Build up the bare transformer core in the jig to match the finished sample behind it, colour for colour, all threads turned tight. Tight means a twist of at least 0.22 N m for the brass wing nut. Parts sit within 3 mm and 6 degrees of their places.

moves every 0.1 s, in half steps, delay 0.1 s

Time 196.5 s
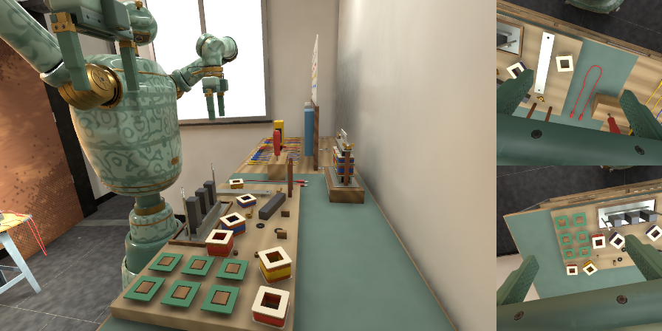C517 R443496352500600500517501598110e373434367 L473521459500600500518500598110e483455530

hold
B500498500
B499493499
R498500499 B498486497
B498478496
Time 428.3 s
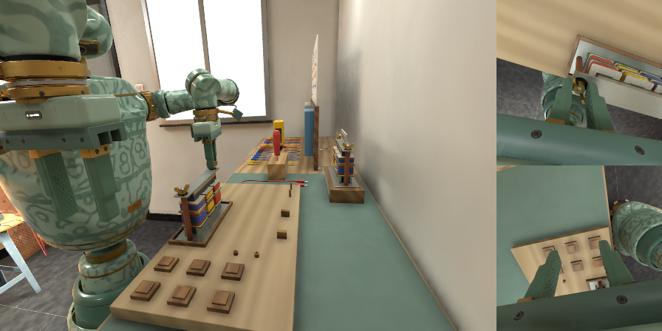C517 R452533309500600500403500524049e385490285 L472551413500600500465500406017e482503484

L500502500500610500500
L499502502500610500500
L499500502500610500500
L500500500500596500500
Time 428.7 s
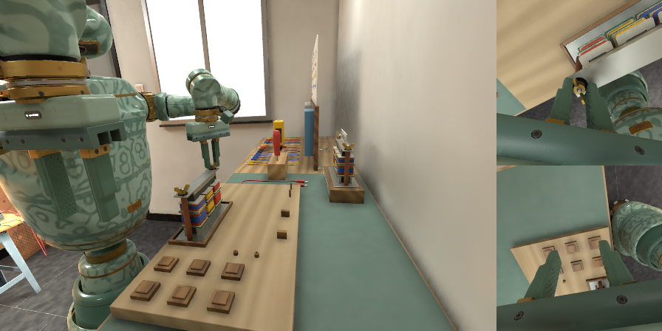C517 R452533309500600500403500524049e385490285 L472552413500600500407500463017e482512482

L500500500500518500500e498514499
L499500502498434499527
L497500501500396500500
L497498501500388500500
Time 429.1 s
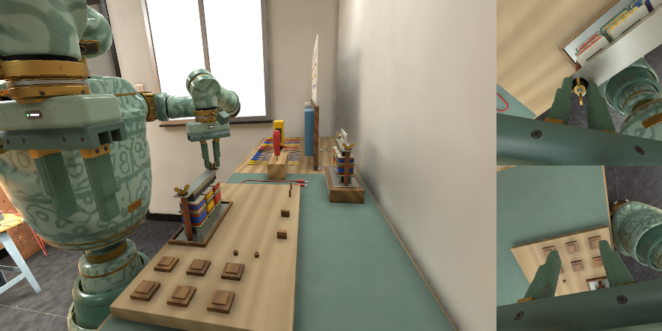C517 R452533309500600500403500524049e385489285 L472552413500600500414500450034e482512483

L500498500500388500500e500458507
L500498500499388502500
L500498500500390500500
L499498502500390500500
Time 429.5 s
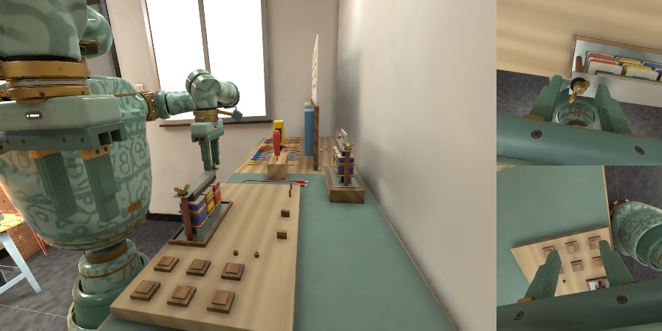C517 R452533309500600500403500524049e385490285 L472552413500600500491500400044e482500484

L497498501500390500500
L498498499500390500500
L500498500500390500500
L499500502499388502500e492464502
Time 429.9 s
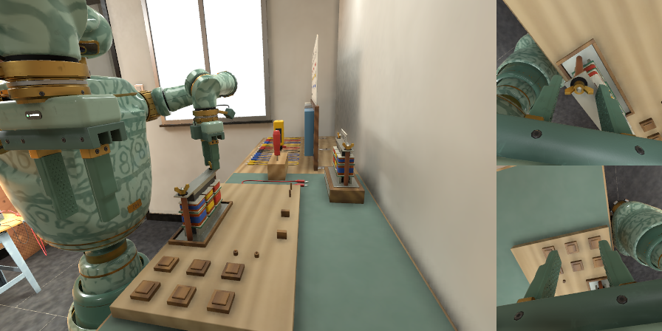C517 R452533309500600500403500524049e385490285 L472552413500600500567500426044e480489484

L499500502499388502500
L500498500500390500473
L498498499500392500500
L500498500500406500500
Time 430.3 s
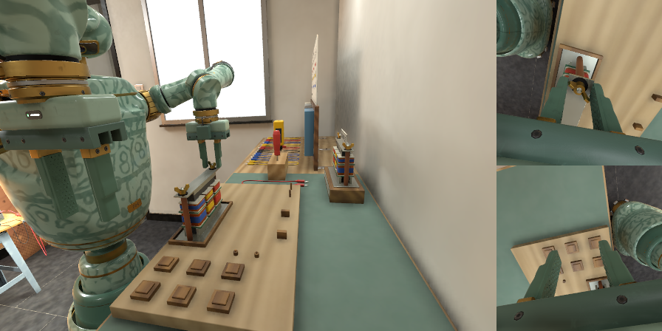C517 R452533309500600500403500524049e385489285 L472552413500600500600500490017e478483484

L499498502500482500500
L499498502500566500500
L499500502500604500500
L500500500500612500500
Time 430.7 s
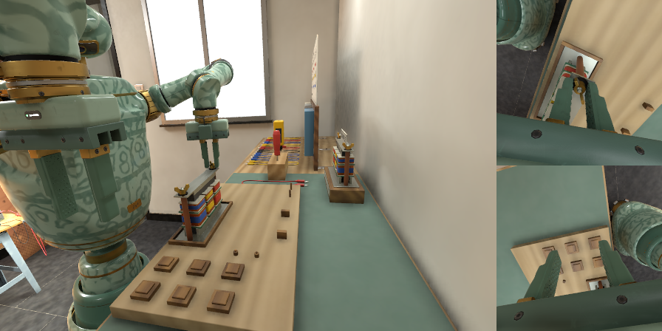C517 R452533309500600500403500524049e385489285 L472551413500600500599500485017e478481483

L500500500500612500497
L500500500500612500509
L500500500498610499500
L500500500498610499500
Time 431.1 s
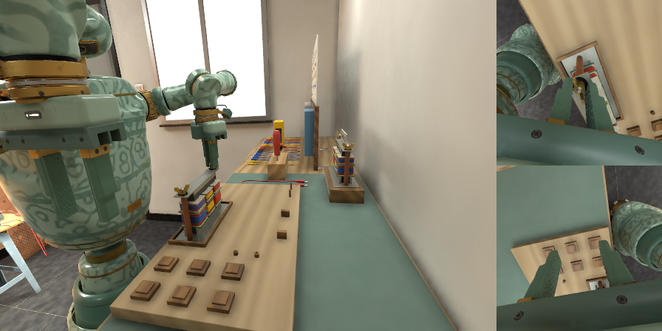C517 R452533309500600500403500524049e385489285 L472552413499600500555501416017e480491484

L500500500501610498500
L500500500501610498500
L498500499500612500500e505550496
L497500501500610500500
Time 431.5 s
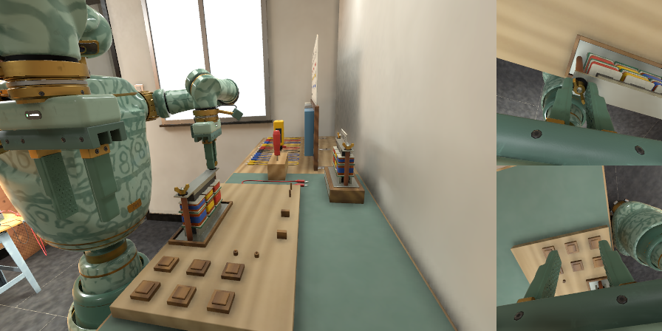C517 R452533309500600500403500524049e385490285 L472551413500600500465500406017e482503484

L497500501500610500500
L499500502500612500500
L499500502500612500500
L500500500500594500500
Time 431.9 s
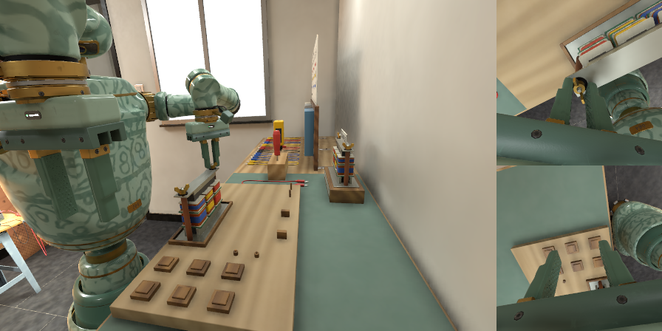C517 R452533309500600500403500524049e385490285 L472551413500600500407500464017e482512482

L500500500500516500500e499514497
L500500500500436500527
L499500502500396500500
L497498501500390500500
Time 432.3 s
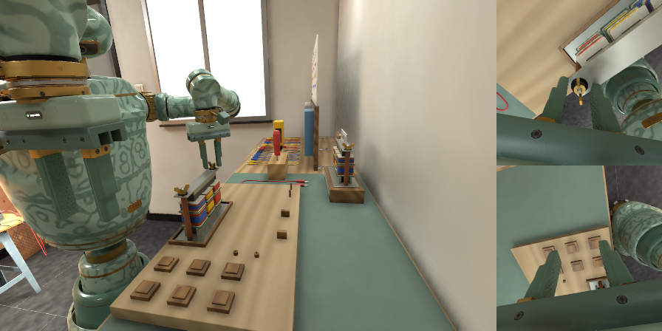C517 R452533309500600500403500524049e385490285 L472552413500600501414500450042e482512482

L497498501498390499500
L500500500497388501500e497462508
L500500500499388502500
L499498502500390500500
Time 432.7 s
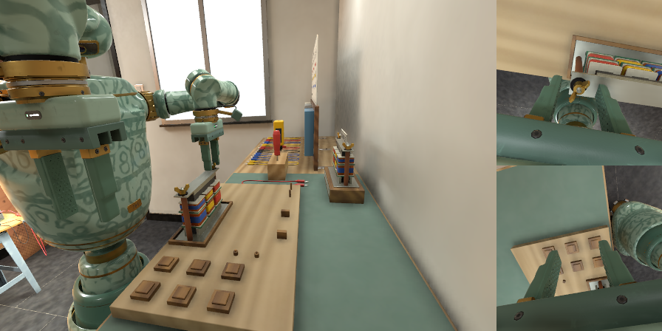C517 R452533309500600500403500524049e385489285 L472552413500600500491500400044e482500484

L497498501500390500500
L498498499499390502500
L500498500499390502500
L499498502500390500500
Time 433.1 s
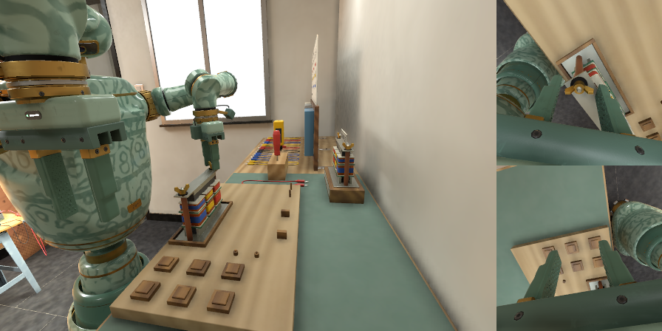C517 R452533309500600500403500524049e385490285 L472552413500600500559500420044e481492485

L499498502502390501500e491460496
L500498500502390501473
L500500500500390500500
L500498500500404500500
